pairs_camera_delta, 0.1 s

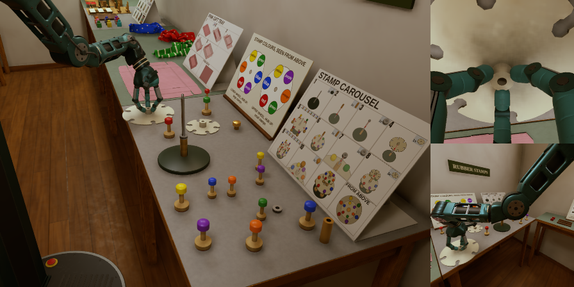R -258 -138 1379, -3 87 49, -94 -19 28, 21, tips 0 -20 152, 16 9 152, -15 9 151. Base. Camera 1451, 2 -87 -49

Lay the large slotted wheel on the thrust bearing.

position x=+1 y=-6 z=-5 rotation rx=+0.0 ry=-0.2 rz=-0.1 grip=-15 thumb thumb_x=+0 thumb_y=+6 thumb_z=-3 index index_x=-8 index_y=-4 index_z=-3 middle middle_x=+7 middle_y=-4 middle_z=-3 | base forward=+0 left=+0 turn_left=+0.0
